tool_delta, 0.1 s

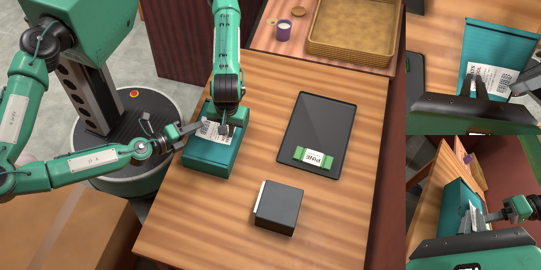R -84 1012 702, 81 21 54, 33 -94 -12, 12. L 7 1018 680, 0 100 0, -95 0 32, 12. Base. Camera 1103, -6 83 55, 100 7 0

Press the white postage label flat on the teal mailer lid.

R499500500500500500500 L500500503500500500501 B500500500
